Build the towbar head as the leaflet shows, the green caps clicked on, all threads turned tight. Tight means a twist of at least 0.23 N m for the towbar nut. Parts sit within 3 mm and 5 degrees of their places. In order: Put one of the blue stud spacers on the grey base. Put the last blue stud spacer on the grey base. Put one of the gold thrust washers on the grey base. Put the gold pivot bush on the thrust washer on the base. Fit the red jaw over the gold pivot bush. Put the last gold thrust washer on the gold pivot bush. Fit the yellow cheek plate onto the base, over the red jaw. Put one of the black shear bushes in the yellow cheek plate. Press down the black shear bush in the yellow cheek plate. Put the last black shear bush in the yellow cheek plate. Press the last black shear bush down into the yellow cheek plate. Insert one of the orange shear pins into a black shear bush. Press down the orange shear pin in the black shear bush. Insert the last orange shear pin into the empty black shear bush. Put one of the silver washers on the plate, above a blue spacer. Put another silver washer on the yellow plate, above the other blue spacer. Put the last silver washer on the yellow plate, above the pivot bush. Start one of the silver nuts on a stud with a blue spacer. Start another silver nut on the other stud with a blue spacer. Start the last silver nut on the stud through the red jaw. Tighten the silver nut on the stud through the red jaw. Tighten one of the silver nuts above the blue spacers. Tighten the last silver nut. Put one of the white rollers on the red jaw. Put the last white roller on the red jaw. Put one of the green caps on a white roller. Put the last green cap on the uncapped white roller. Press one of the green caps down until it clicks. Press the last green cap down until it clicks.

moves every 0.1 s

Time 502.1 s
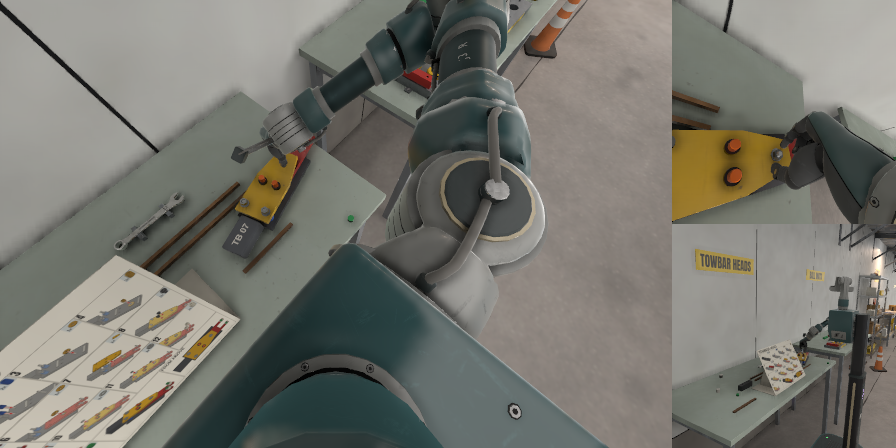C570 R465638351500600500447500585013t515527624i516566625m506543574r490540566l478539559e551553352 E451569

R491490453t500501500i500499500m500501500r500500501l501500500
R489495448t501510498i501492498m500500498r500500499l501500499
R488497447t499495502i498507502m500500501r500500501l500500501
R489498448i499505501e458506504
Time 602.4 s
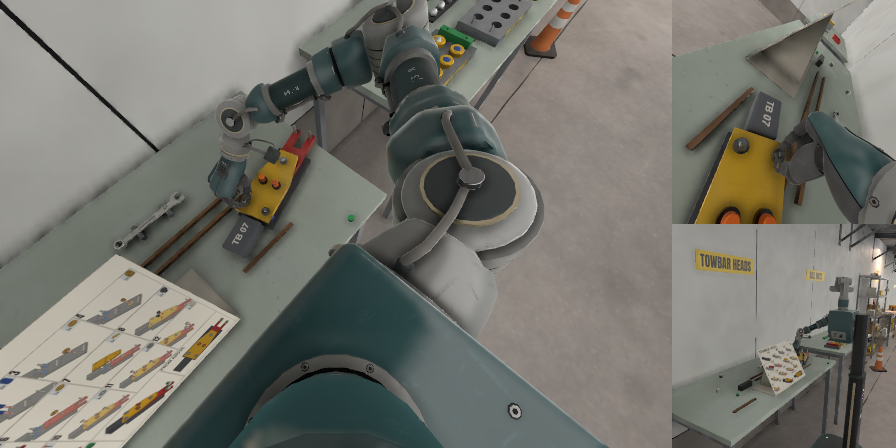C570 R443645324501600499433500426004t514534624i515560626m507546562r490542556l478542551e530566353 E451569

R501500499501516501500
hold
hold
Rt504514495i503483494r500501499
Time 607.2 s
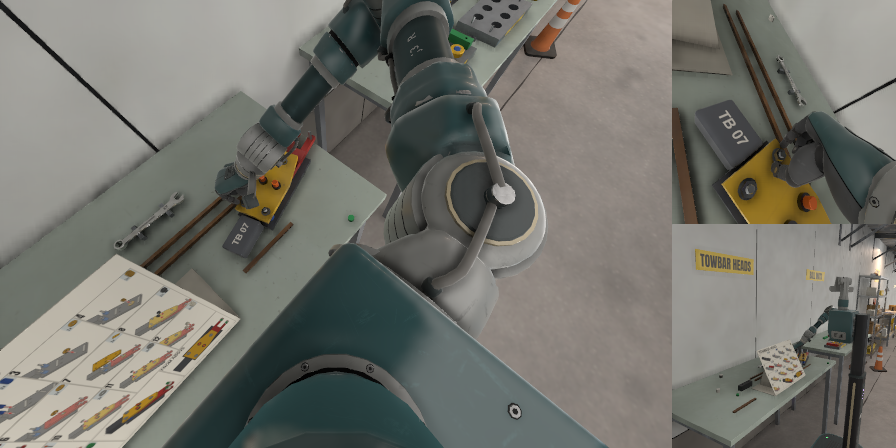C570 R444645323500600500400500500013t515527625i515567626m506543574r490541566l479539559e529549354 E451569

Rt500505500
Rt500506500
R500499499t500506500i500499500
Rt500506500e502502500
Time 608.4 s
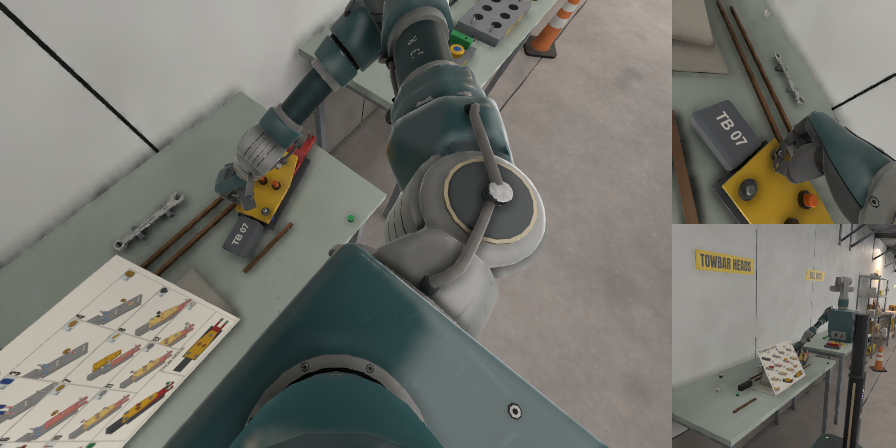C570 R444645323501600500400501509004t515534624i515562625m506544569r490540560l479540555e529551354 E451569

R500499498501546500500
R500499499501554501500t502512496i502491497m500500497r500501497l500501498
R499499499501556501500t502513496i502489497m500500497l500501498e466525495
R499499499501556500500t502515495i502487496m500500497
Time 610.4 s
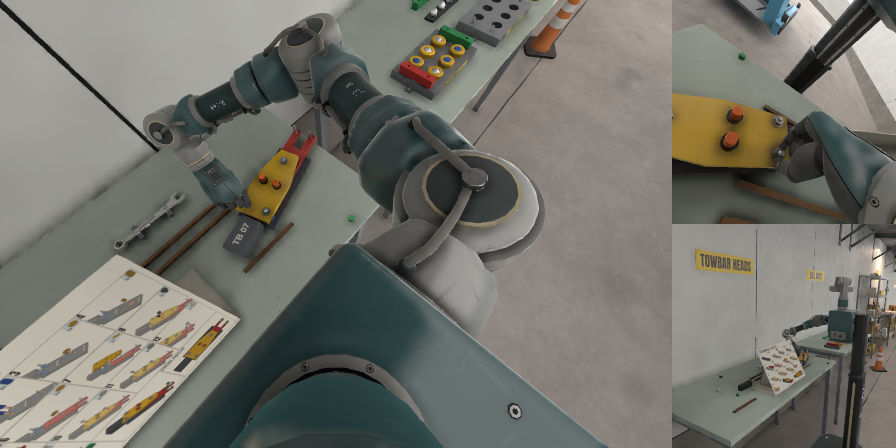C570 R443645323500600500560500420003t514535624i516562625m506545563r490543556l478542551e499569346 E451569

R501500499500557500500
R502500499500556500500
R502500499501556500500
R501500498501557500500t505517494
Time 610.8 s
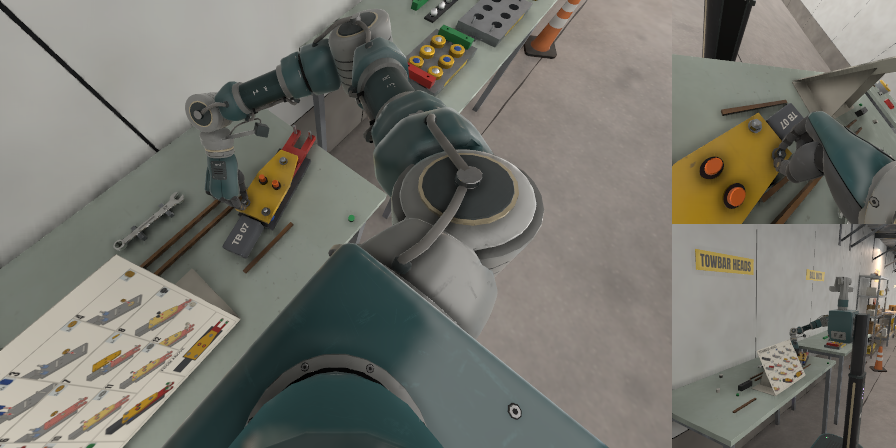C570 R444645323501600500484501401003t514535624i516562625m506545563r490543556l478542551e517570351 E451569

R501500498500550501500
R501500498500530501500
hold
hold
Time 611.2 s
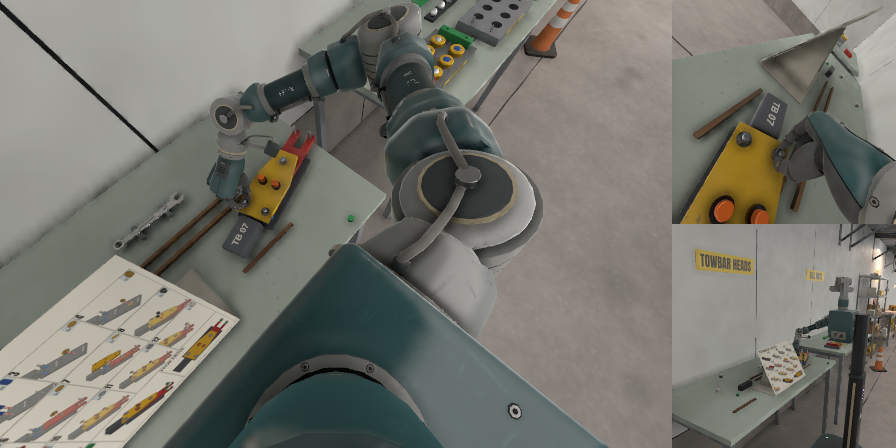C570 R443645323500600500450500414003t515535624i516562625m506545563r490543556l478542551e529569352 E451569

hold
hold
Rt502511497i501490497
R500499499500497500500t500503499i500498499
R500499499500478500500t500499500i500501500
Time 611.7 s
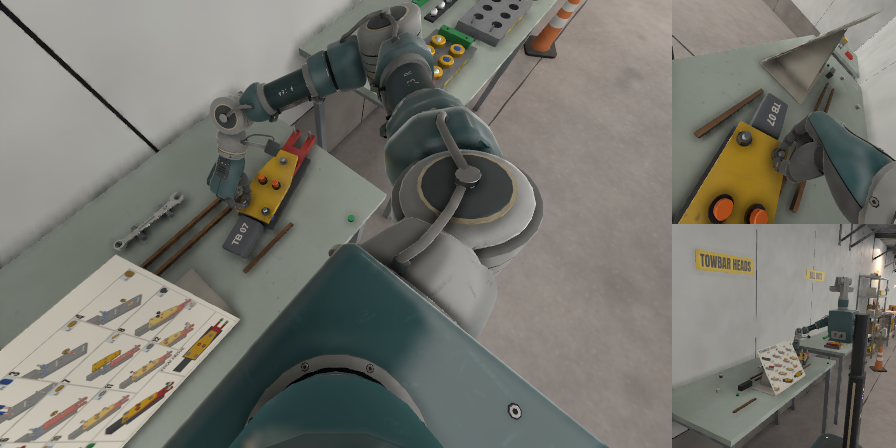C570 R443645324500600500454500411004t515534625i515563625m506545563r490543556l478542551e528569352 E451569

R500500499500457500500t500499500i500501500
R499500499500447500500t500498500i500501500
R498499499500445500500t500497500i500502500
R499499499500444500500t499493500i500504500m500500502r500499502l500499501
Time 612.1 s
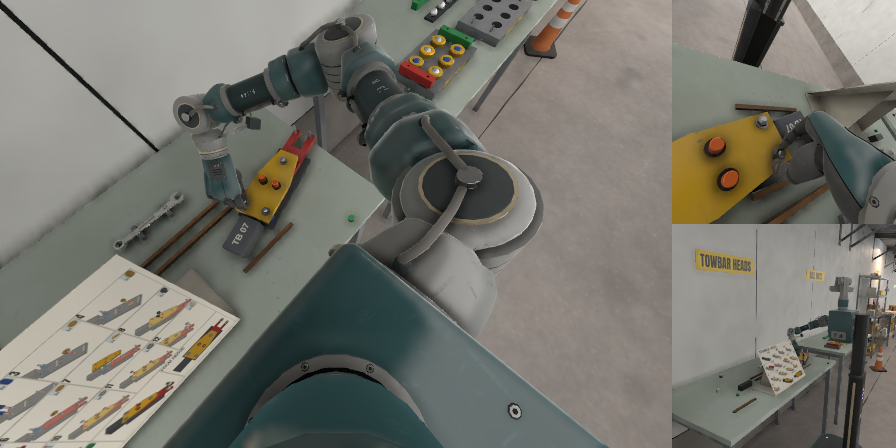C570 R443645324499600500527500404009t516531625i515566625m506545563r490543556l478542551e512571350 E451569

R500499498500444500500t499493500i500504500m500497504r500497503l501497503
R500499498500445499500t500496500i500502500m500498508r500498506l501498505
R500499499500445499500t500499500i500499500m500499507r500499504
R500500499500444500500m500501506r500500503l500500502
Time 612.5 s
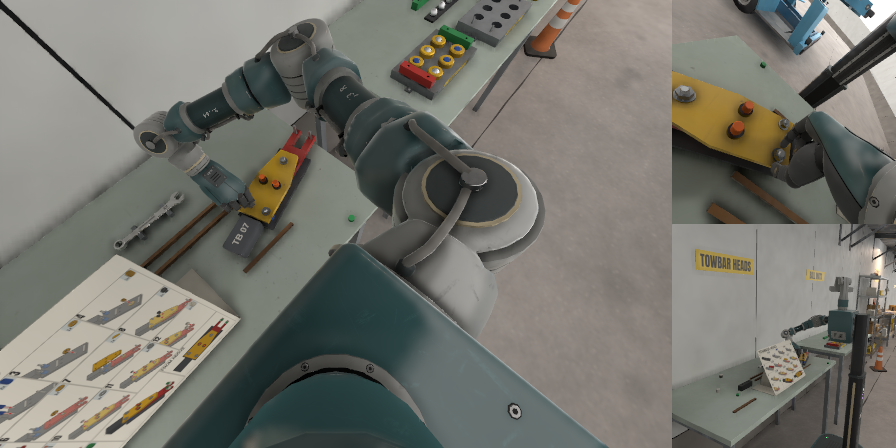C570 R444645323500600499588500453014t515526625i515568626m507542571r490540562l479539556e496570344 E451569

R500499499500444500500m500501504r500500502l500500502e476487490
R500499498501445500500r500500502e475476491
R500499498501445500500r500500502
R500499499500445500500r500500502l500500502
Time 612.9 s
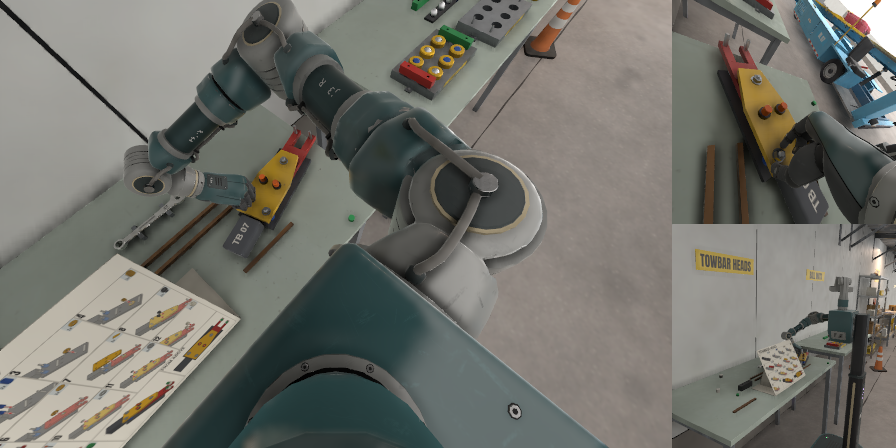C570 R444645323500600500595500532014t515526625i515567626m507543574r490540564l478539557e487562341 E451569

R500500499499445500500r500500502
R500500499500445500500r500500502
R501499498500445500500l501500501
R501499498500445500500
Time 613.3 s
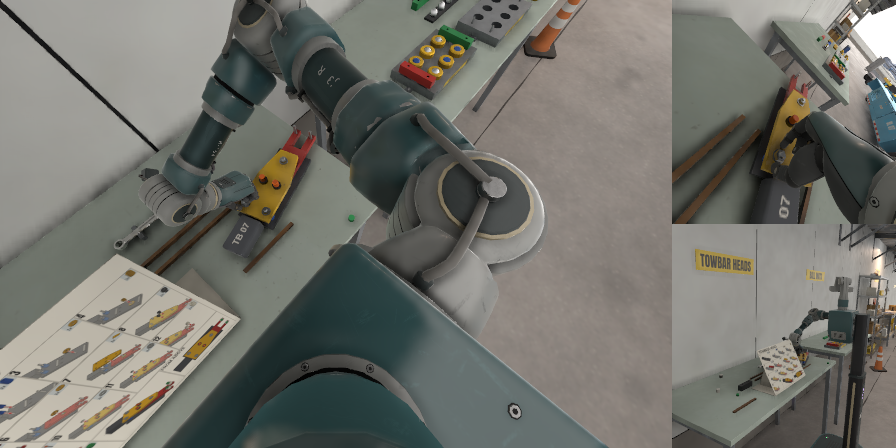C570 R444645323500600500543500590014t515526625i515567626m507543574r490540566l479539559e487555342 E451569

R500499498500445500500
R500500498500445500500e524486513
R500500499499445500500e538495518
R501500499499445500500e551502521
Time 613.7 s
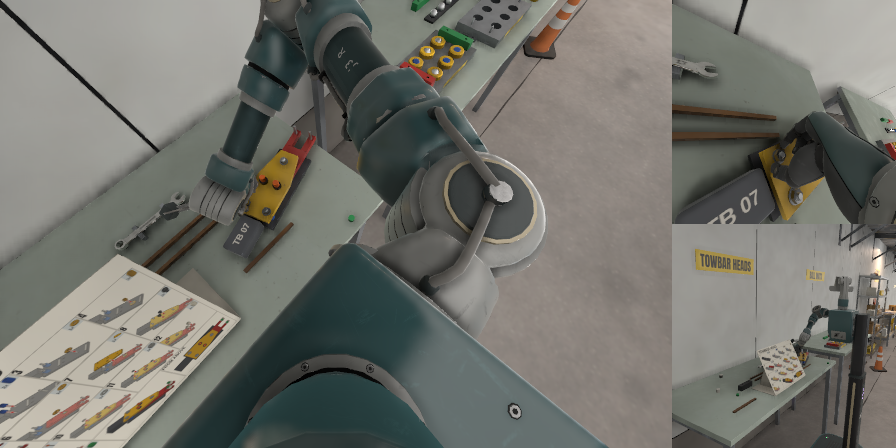C570 R444646323501600500464501593014t515526625i515567626m507543574r490540566l479539559e497550348 E451569

R501500499499446501500
R500499499499446501500
R500500500500445501500
R500500500500444501500e560512509
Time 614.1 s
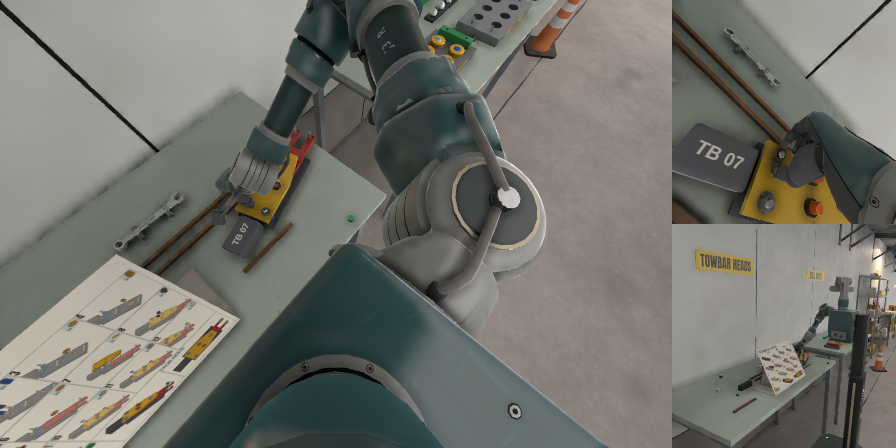C570 R444645323501600500408501539014t515526625i515567625m507543574r490540566l479539559e515545353 E451569

R500500500499448500500e550515506
R500499503499466501500
hold
hold
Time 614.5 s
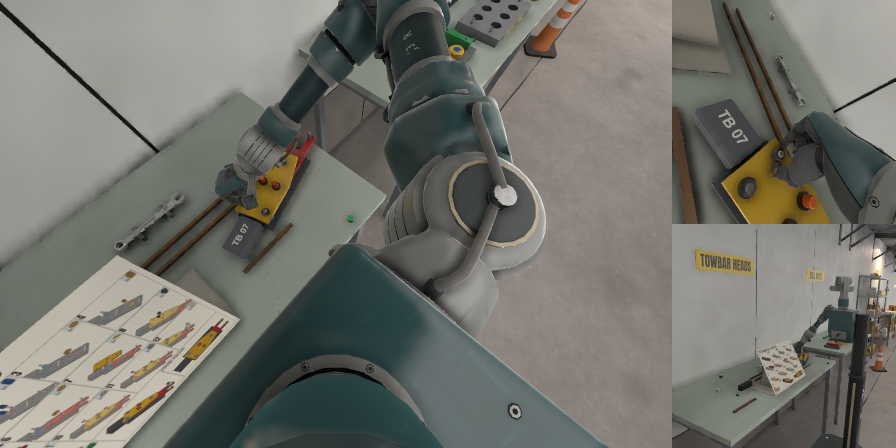C570 R443646323500600500400500500013t515527625i515567625m507543574r490540566l479539559e527548354 E451569

hold
R500500500500500500500
hold
Rt500506500
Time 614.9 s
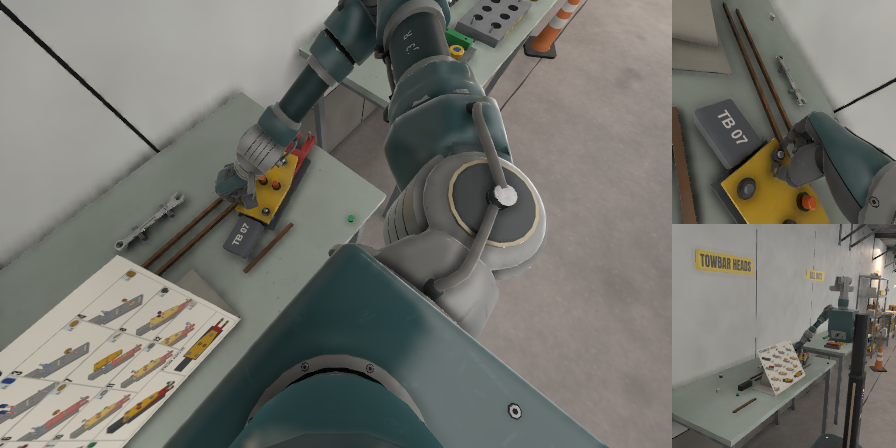C570 R444646323500600500400500500013t515527625i515567626m507543574r490540566l479539559e527548354 E451569

R500499498e505507500
Rt500506500e505507500
hold
Rt500504499i500494499
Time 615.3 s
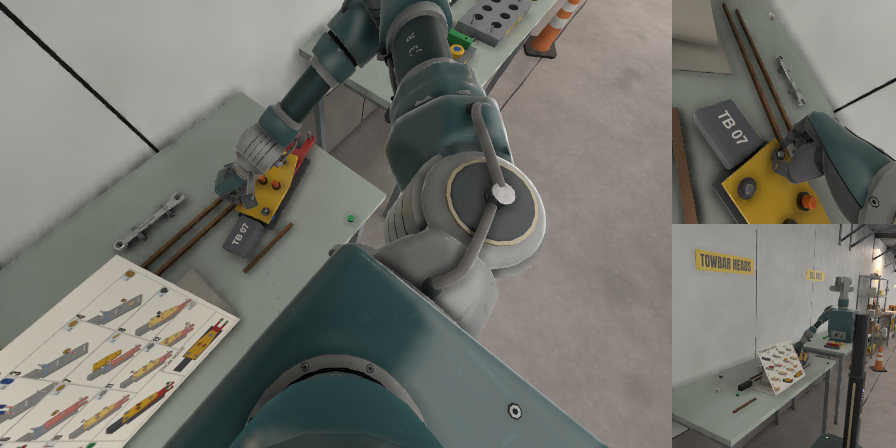C570 R444645323500600500400500501008t515532625i515567626m507543574r490540566l479539559e528549354 E451569

Rt500510496i501489497m500500498r500500497l500500498
Rt501516494i502484495m500500497
Rm500500497r500500497l501500497
Rt502513496i502490497m500500497r500500497l501501497
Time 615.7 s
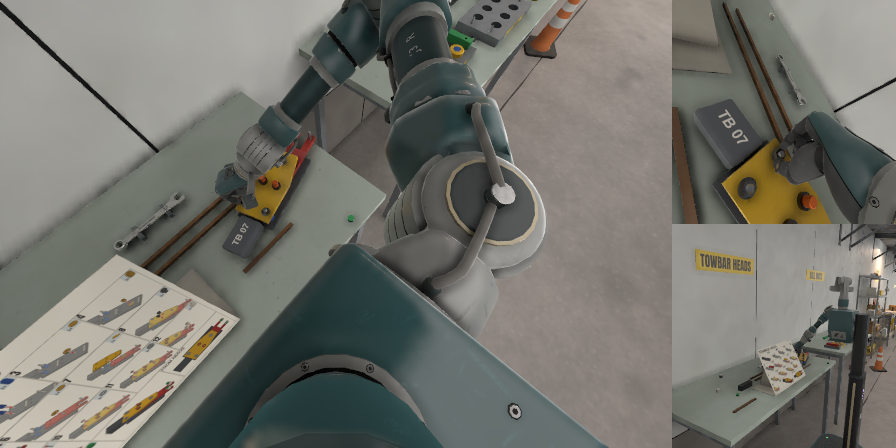C570 R444645323500600500400500501003t515534624i516561624m507543571r490540563l479539557e528550354 E451569

Rt501508498i501495499m500500497r500500497
R500499498500510500500t501509497i501493498m500500497r500500497l500500498
R500499498501528500500t501508498i500495499m500500497r500500497l500500498e513535499
R500499499501531501500t502510497i501493498m500500497l500500498
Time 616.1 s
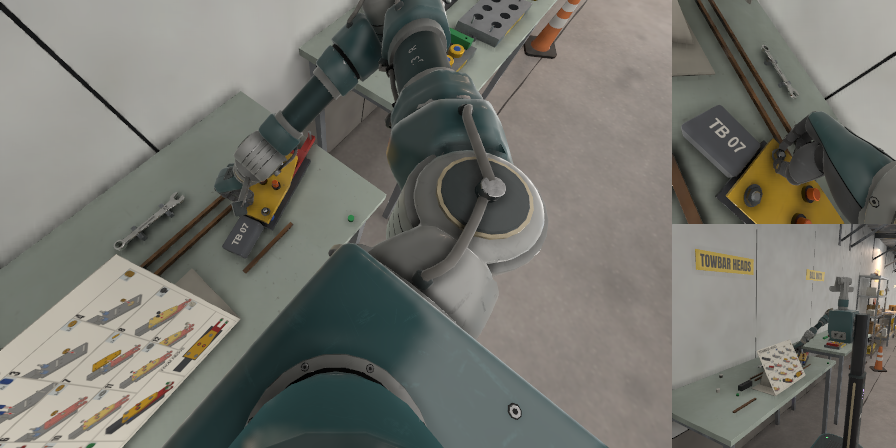C570 R444645323500600500403501524004t514533624i516562625m507543567r490540559l479540554e530555354 E451569

R501499499500518501500t503512496i501492497m500500497r500501497l500501498
R500499499t502510497i501493498m500500497l500501498
Rt501506498i500497499m500501498
Rr499501499l500501499
Rt500503499i500498499r500501500
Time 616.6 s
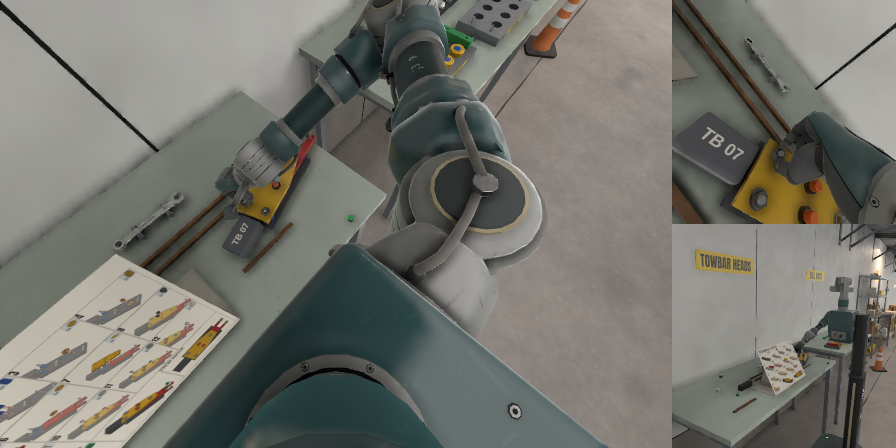C570 R444645323500600500406500533005t515533624i515562624m507544564r490541557l478541551e531559354 E451569

Rt500501500i500499500m500499501r500500501l500500501
Rt500499500i500501500
Rt500499500r500499500
R500500498t500498500i500502500
Ri500502500
Ri500501500
Rt500497500m500500503r500500502l501499502
R501500499500495500500i500501500m500500506r500501505l501499504
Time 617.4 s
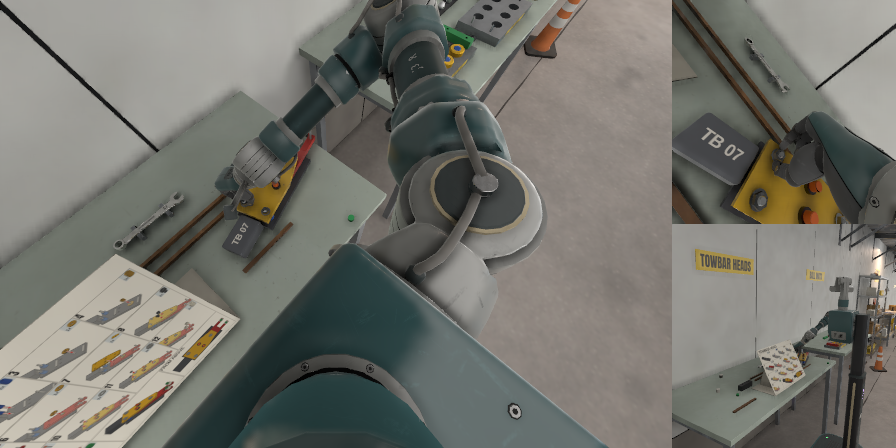C570 R444645323500600500405500532009t515529624i515565625m507543566r490540558l479540553e531560354 E451569

R501500499500485500500t500497500r500500505l500500503
R500499499500483500500i499502501l500500503e509496500
R500499499500489500500m499500502r500500502
Rm499500502r500500502l500500502
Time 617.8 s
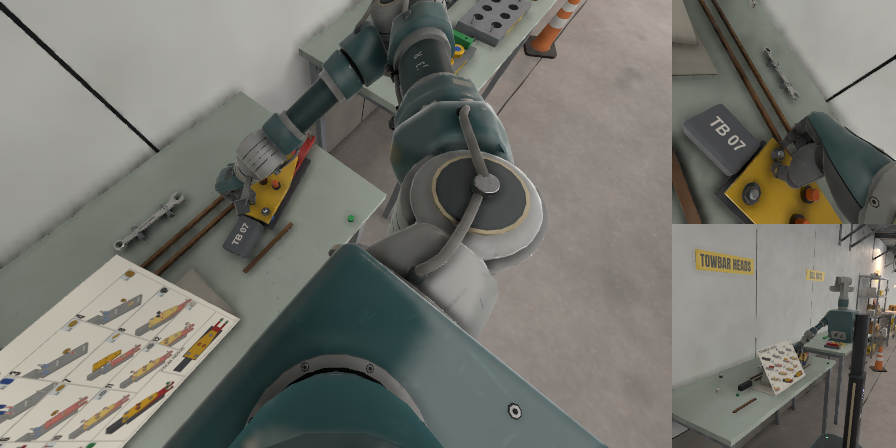C570 R444645323500600500401500514013t515527624i515567626m506543571r490540563l478540557e533558354 E451569

Rl500500502
Rm500500502r500500502
Ri500499500m500500502r500500502
Rl500499501
Rm500501502l501499501
hold
R500500498
R499500497
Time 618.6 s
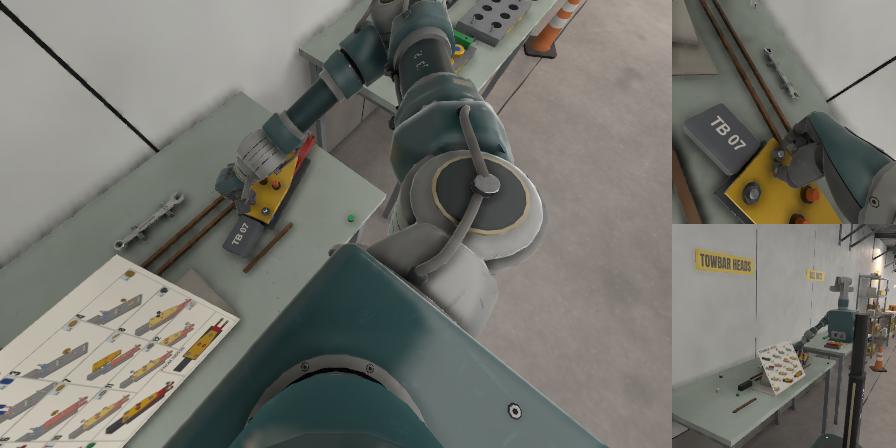C570 R444645323500600499401500515013t515527624i515567626m506543574r491540566l479539560e533558354 E451569

hold
hold
hold
R500499498t501504500i501494500
R500499497
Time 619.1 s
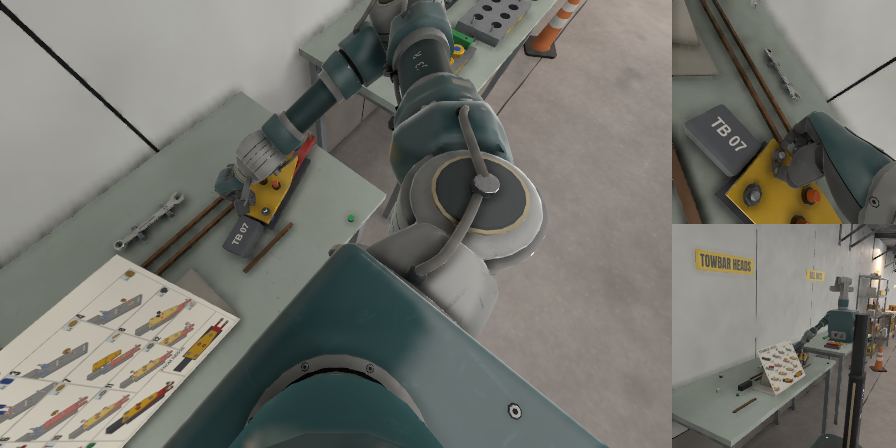C570 R443645323500600499401500514012t515528624i515566626m506543574r491540566l479539560e533559354 E451569

Rt500504500i500498499
Rt500504500i500499499
hold
R501500498501503500500t500501499i500496499
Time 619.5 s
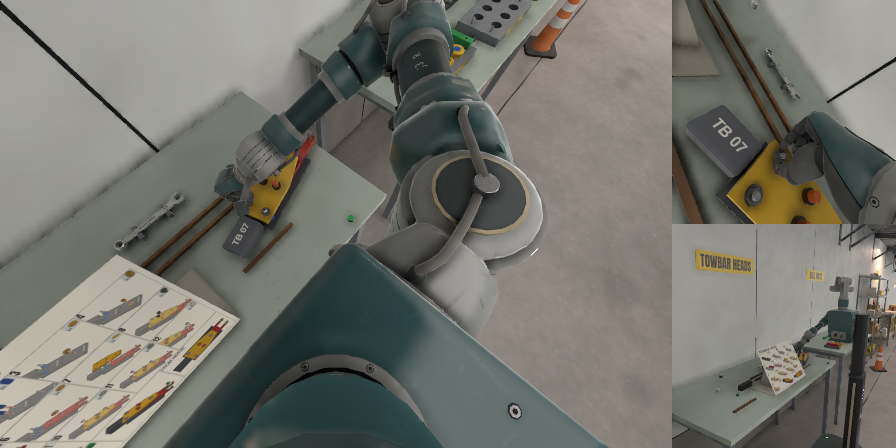C570 R443645322500600499401500514007t515532624i515564625m506544575r491540566l479539560e533559354 E451569

R500500499501518500500t501505498i501491498m500500498r500500498l500500499
R499499499500535500500t501507497i502489497m500500497r500500497l500500497
R499499498500544500500t501509497m500500497
R500499498501546500500t501509498i501490497m500500497r499500497l500500497
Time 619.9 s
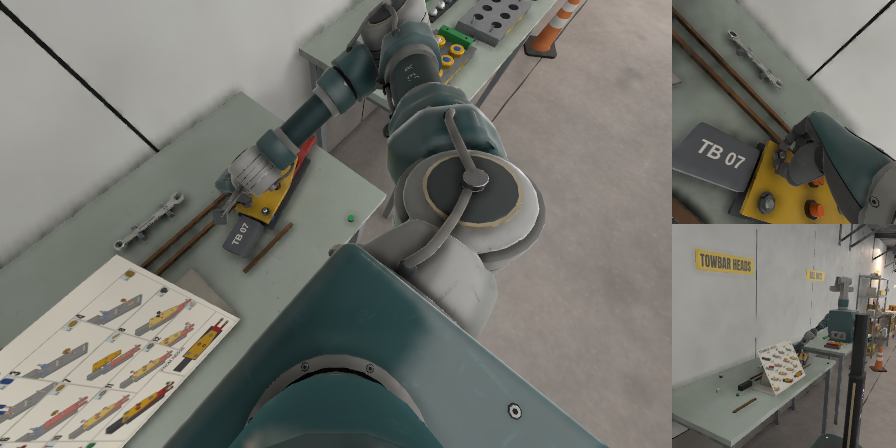C570 R443645322500600499415501553004t515533623i516561625m506544572r491540563l479539557e529566353 E451569

R500499498501546500500t502510497i501489496m500500497r499500497l500500498
R500499498501545500500t502511497i501487496m500500497l500501498
R500499498501545499500t502513496i502486495m500500497r500500497l501501498e463519489
R500499497501546499500t502514496i502485495m500500497l501501498e458508489
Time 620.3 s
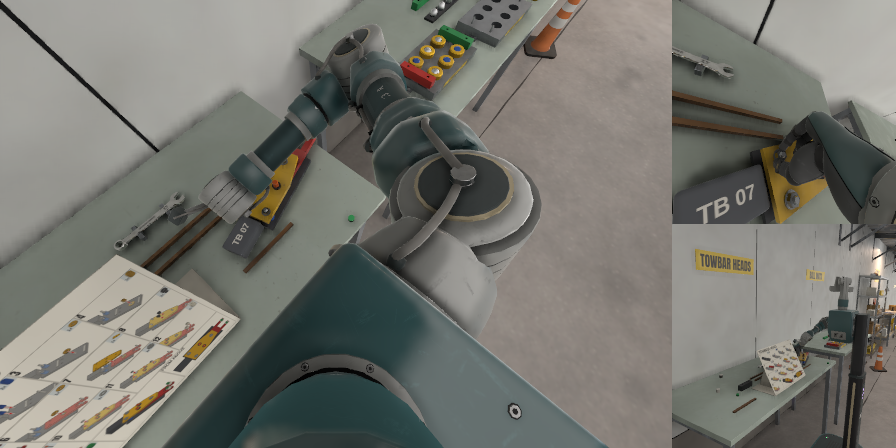C570 R443645322499600499466500594003t515534623i515561625m506544569r490540560l479540555e515576349 E451569

R500499497500545499500e455493490
R500499497500541499500i503484495m500500497r500501498l500500498e458483491
R500499497501527499500e472485494
Re486490497
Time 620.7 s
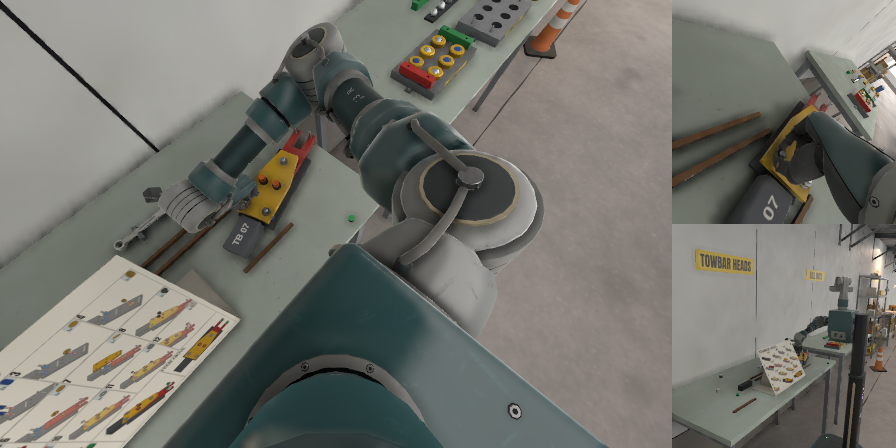C570 R443645322500600500520500598003t515535623i516562626m507544565r490541558l479540552e500572345 E451569

R500499498500503500500t502512496i502483494m500501498r500501498l500501499
hold
R500499498499500499500
R500499497499499499500m500500499r500501499l500501499
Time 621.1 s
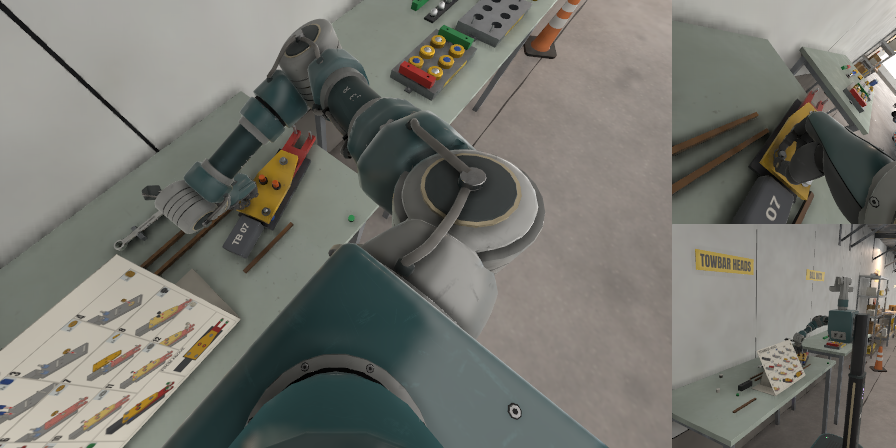C570 R443645323500600501523499597003t515535623i515562625m507545563r490542556l478541551e498571345 E451569

hold
hold
R500500498t503517493i504478491l500500501e499495501
R501501499t504524489i506471486m500500501r500500501l501499501e498492501
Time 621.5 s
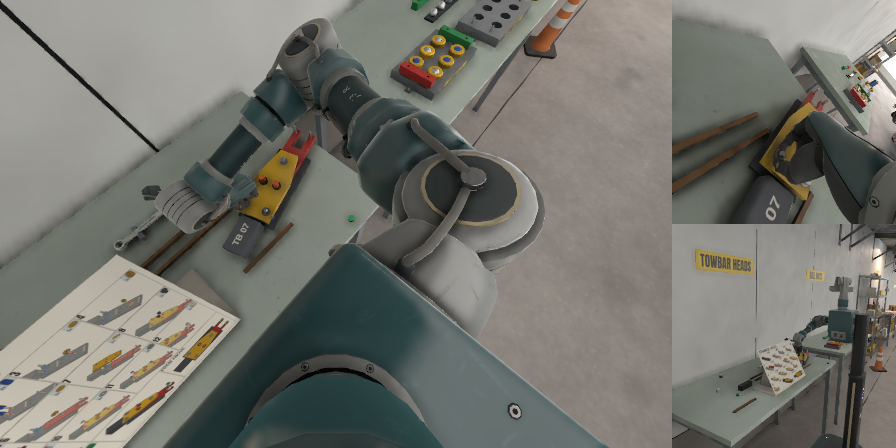C570 R443645323500600500523500597003t515535623i516561625m507545563r490542556l478542551e498570345 E451569

Rt504525489i506470486m500500502r500500502l501499502
R500500498500501500500t503528488i506469485
R500500498499512500500t502529487i506469485e489491497
R500500498499523500500t503530486i507468484e480484494
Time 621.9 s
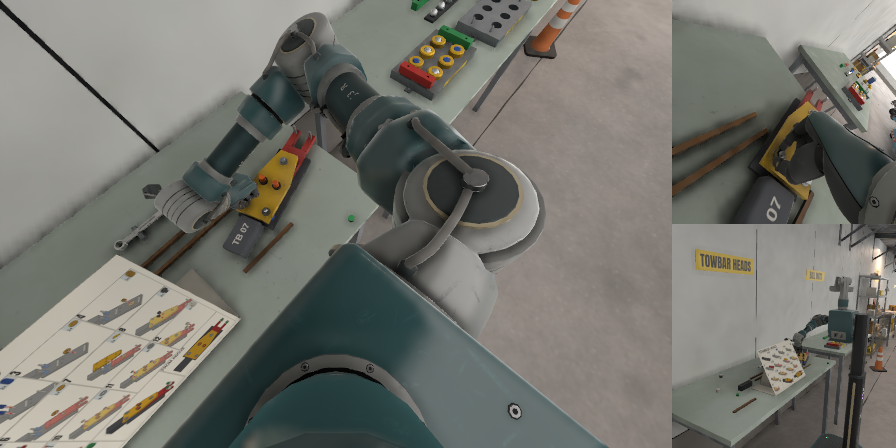C570 R443645323500600500530500596002t516535623i516560625m507545564r490542558l479541553e496568345 E451569

R500500498500529499500t503531485i507467483e478485492
R500500498500531499500e483489493
R500500498500531500500t503532484i507465481e486494493
R500500498500531500500t504533483i508464480e488494494
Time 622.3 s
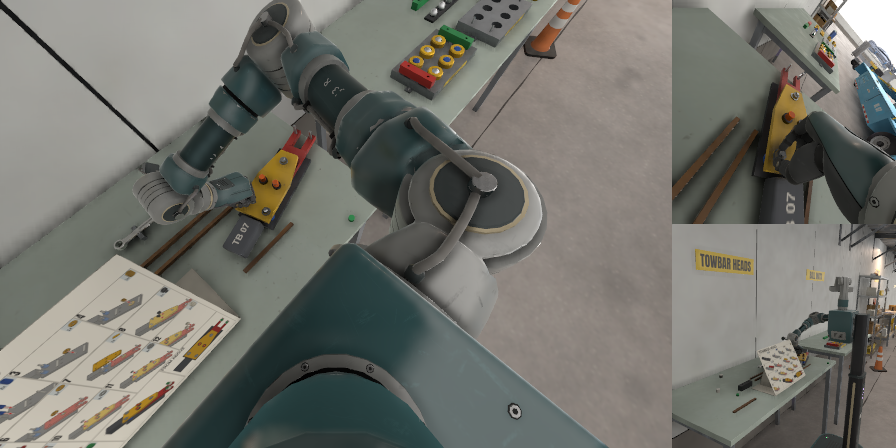C570 R443645323500600501567500574002t516535623i516561625m507545564r490542558l479541553e488563342 E451569

R500500498500531500500
R500500498500531500500t504535482i508463479l500500499e496502497
R500500498499531500500i508462478r499500499e497498498
R500500498499530500500t504536480i508461477m500500499
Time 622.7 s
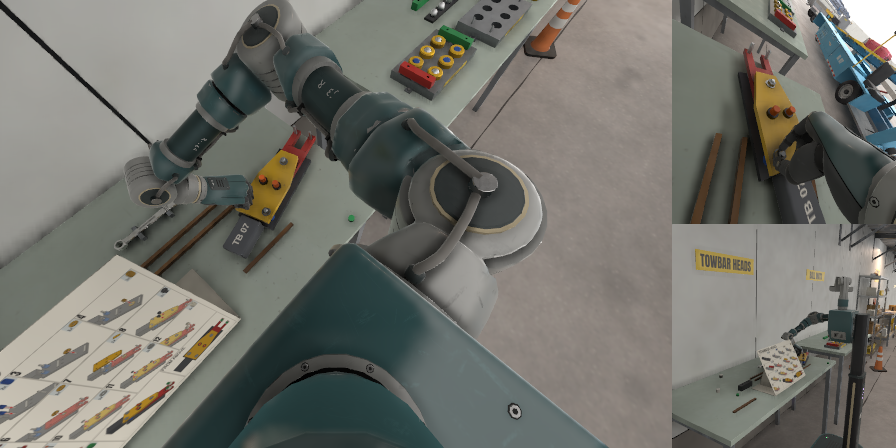C570 R443646323500600500593500537002t516535623i516560625m507545564r490542558l478541552e486562340 E451569

R500500497500530500500t505537479i509460476
R500500497500528500500e505504502
R501500497500518501500t507538478i509459474r500501499
R500500497500508501500t507539477i509458473
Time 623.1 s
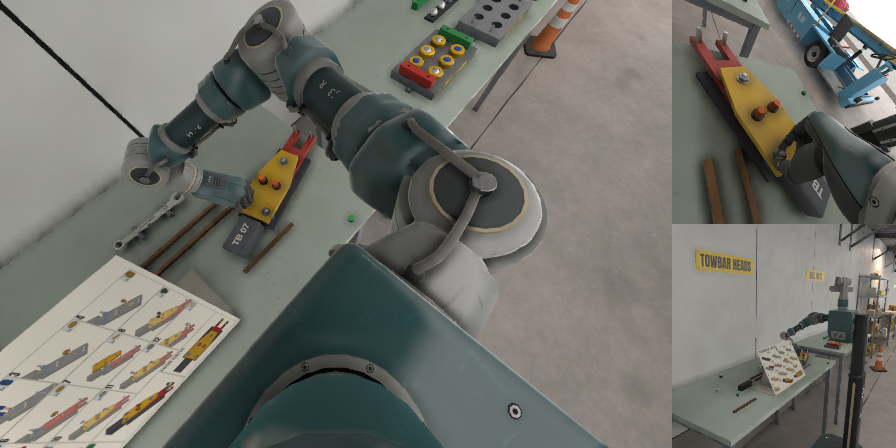C570 R443645323500600501600500501002t514536623i516560625m507545564r490542557l478541552e487563340 E451569

Rt508540477i509457473
R500500497499500500500
hold
hold
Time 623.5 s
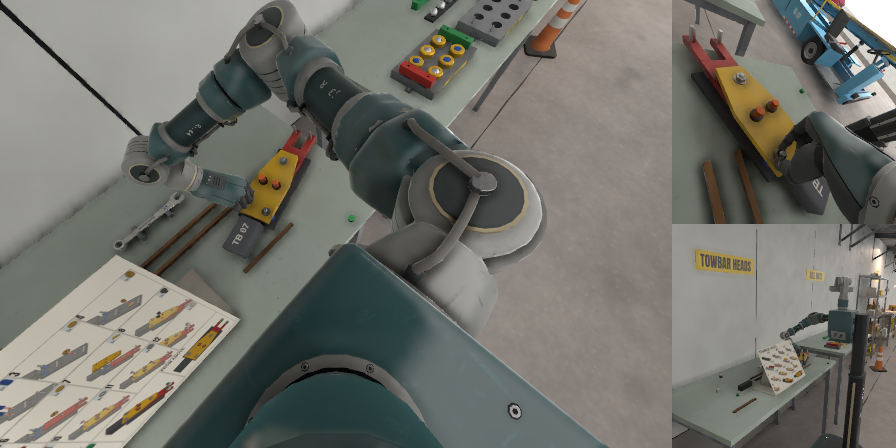C570 R443645323501600500600499499002t514536623i516561625m507545564r490543556l478541552e487563341 E451569

R501500497500503501500
R501500497500507501500
R501500497499510500500
R501500497499510500500t509540476m500500499l500501499
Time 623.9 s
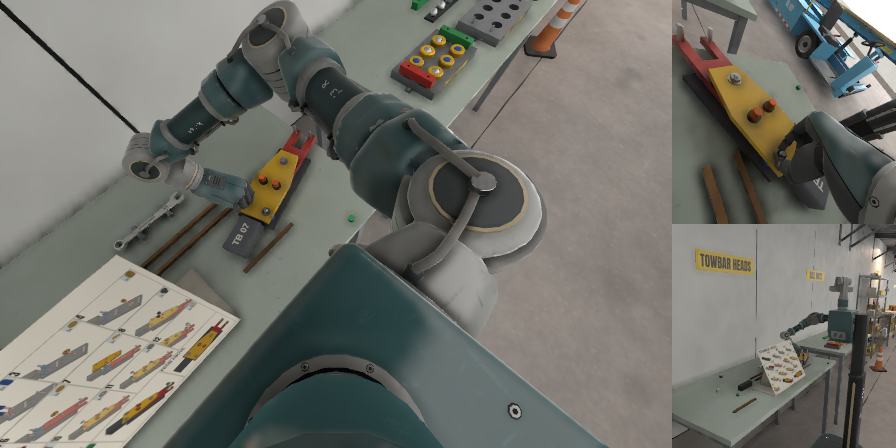C570 R443645323500600500599500490002t513536623i517560625m507545564r490543556l478541552e488564341 E451569

R501500497500509500500
R501500496500508501500
R501500496500506501500
Rt511540476
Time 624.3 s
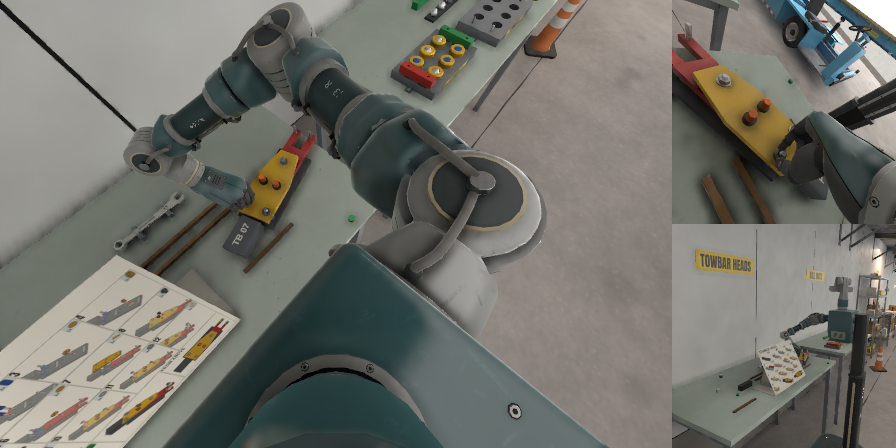C570 R444645323500600501598500478002t512536623i517560625m507545563r490543556l478542551e489564341 E451569

R500500496499501500500
hold
hold
hold
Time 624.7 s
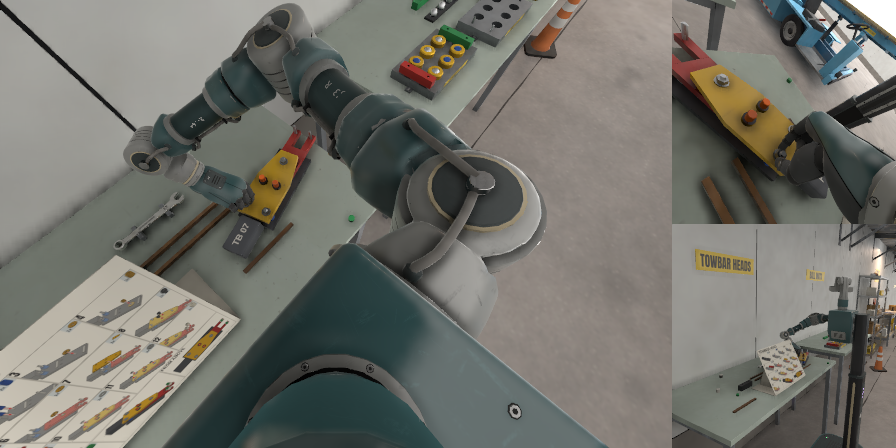C570 R443645323501600500597500477002t513536623i517560625m507545563r490543556l478542551e489564341 E451569

Rt512541476i509458473
R501500496500503501500
R501500496500506501500
R500500497499506500500
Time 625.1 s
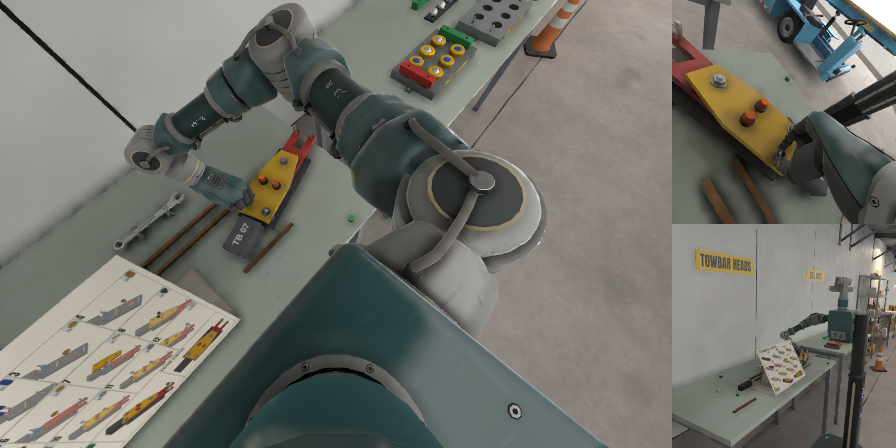C570 R444645323500600501596500473002t514535623i516560625m507545563r490543556l478542551e490565342 E451569

R500500497499506500500
R500500497500504500500
R501500497500502501500
hold
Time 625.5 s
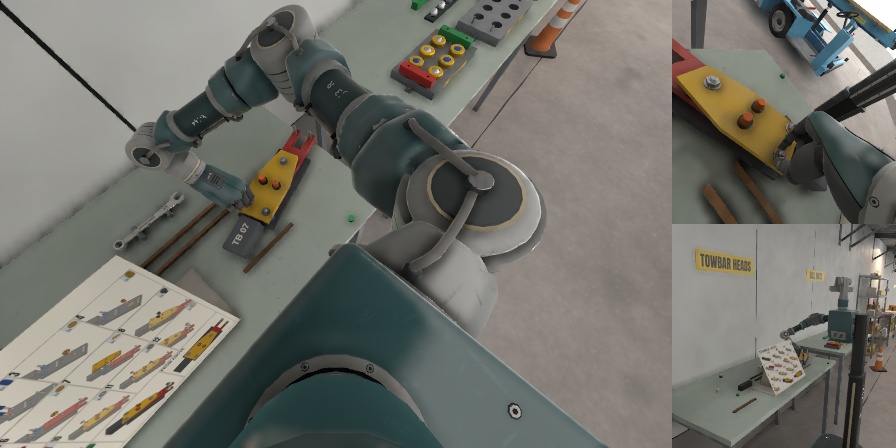C570 R443645323500600500595500467002t514535623i516560625m507545563r490543556l478542551e490565342 E451569

hold
R500500497500504500500
R500500497500507500500
R500500497500508500500
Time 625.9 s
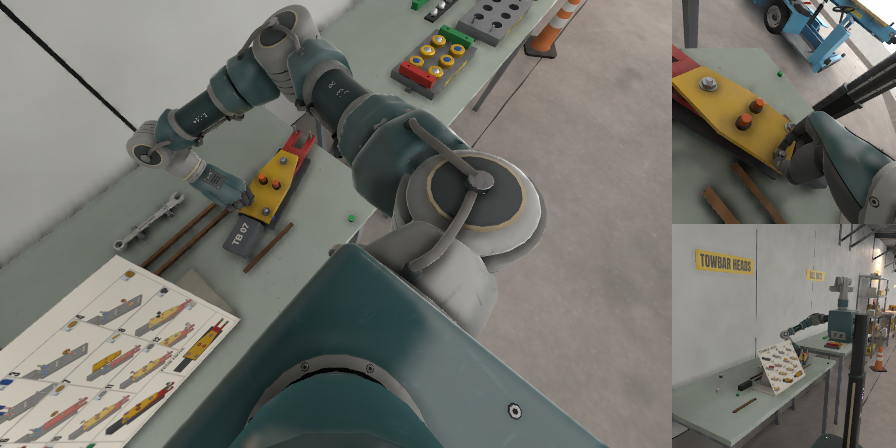C570 R443645323500600501593500462002t514535623i516560625m507545563r490543556l478542551e491565342 E451569

R501500497500508500500
R501500496499508501500
R500500496499507501500t513541475
hold
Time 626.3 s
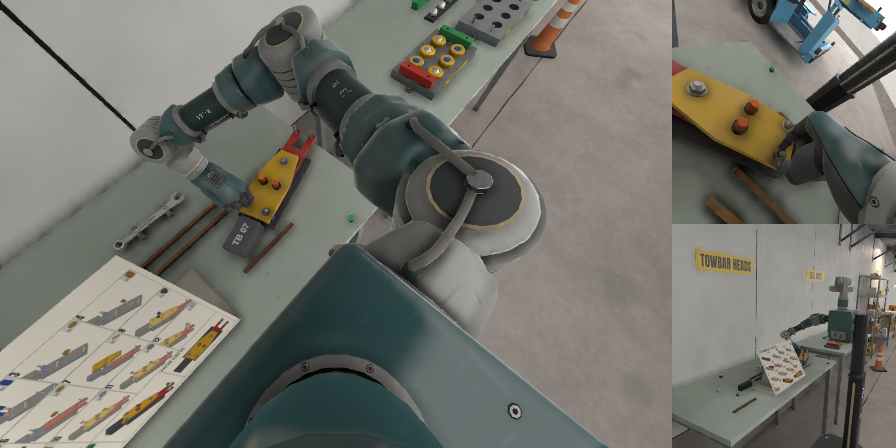C570 R444645323500600500588500452002t513535623i516560625m507545563r490543556l478542551e492566343 E451569

R500500497500502500500
hold
hold
hold
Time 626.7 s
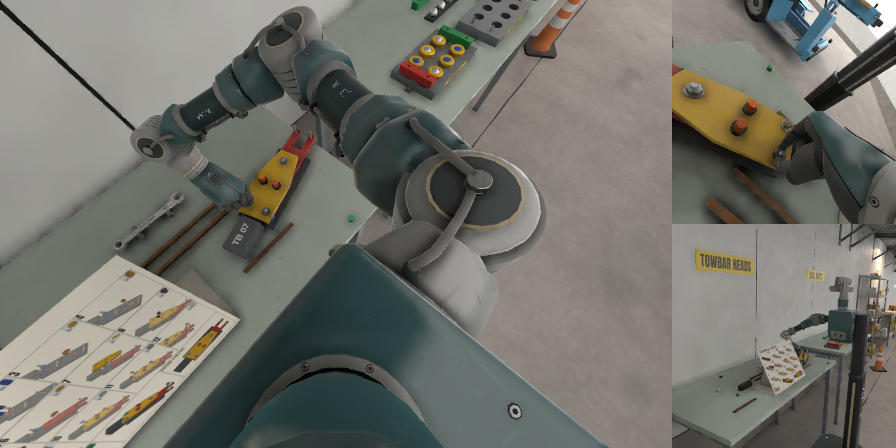C570 R443645323501600500587500451002t515535623i516560625m507545563r490543556l478542551e492566343 E451569

hold
hold
hold
hold
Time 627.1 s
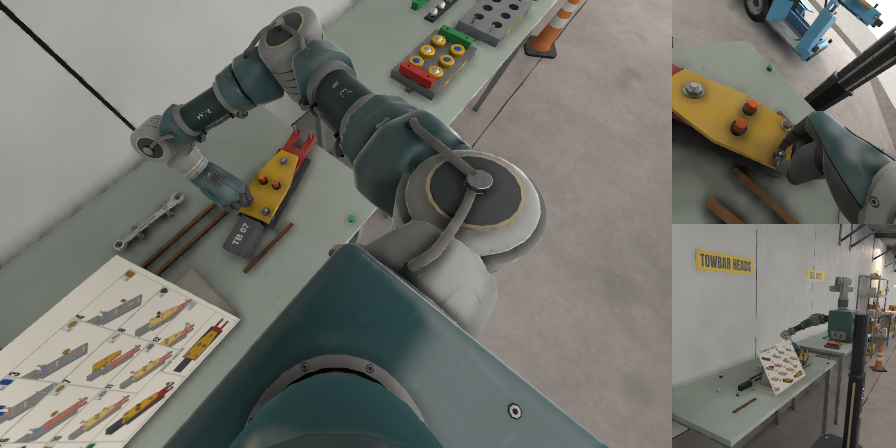C570 R443645323501600500587500451002t515535623i516560625m507545563r490543556l478542551e492566343 E451569

R500500497500504501500
R500500497500508501500
R500500497500509501500
R500500497500508500500
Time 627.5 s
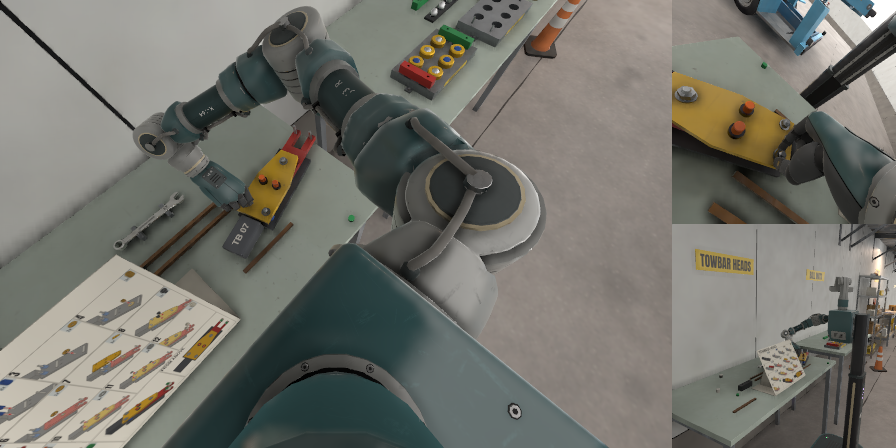C570 R443645323500600501583500444002t514535623i516560625m507545563r490543556l478542551e494566344 E451569

R500500497500508500500
R500500497499507501500
R500500497499505501500
R500500497500503501500t514542474i509459474
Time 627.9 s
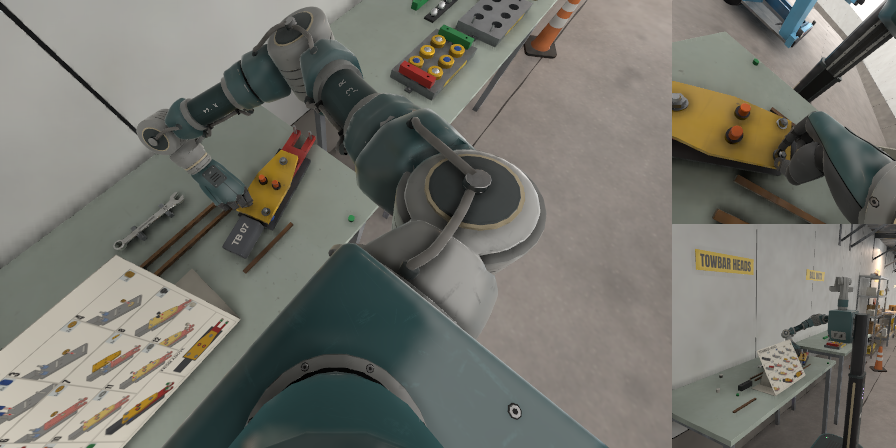C570 R443645323500600500577500436002t513535623i517560625m507545563r490543556l478542551e495567344 E451569

hold
hold
hold
hold
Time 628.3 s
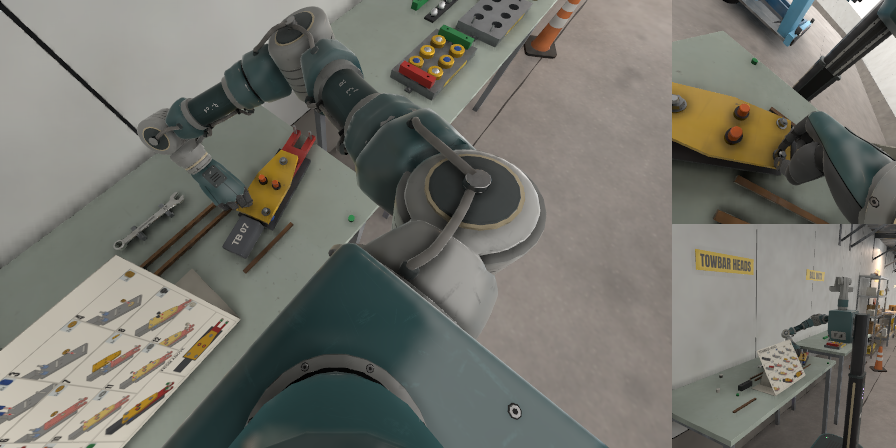C570 R444645323500600500576500436002t514535623i517560625m507545563r490543556l478542551e495567345 E451569

R500500497500503500500
R500500497500506500500
R500500497500507501500
R500500497500507501500
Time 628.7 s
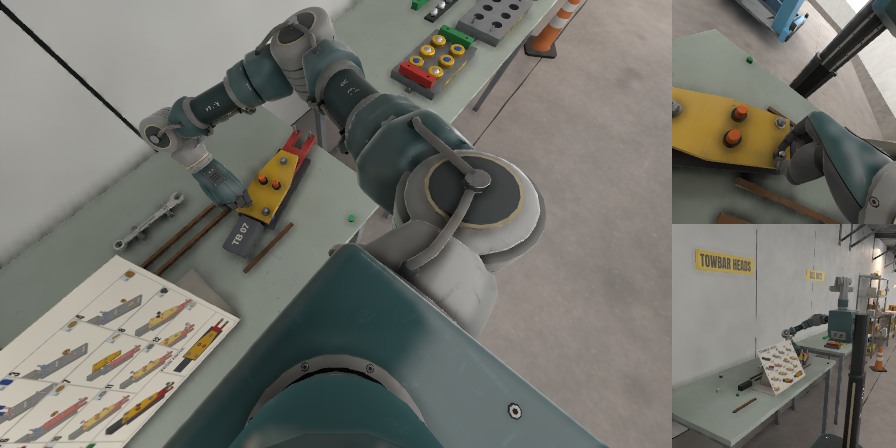C570 R444645323501600500572500431002t514535623i517560625m507545563r490543556l478542551e496567345 E451569

R500500497500505501500
hold
hold
hold
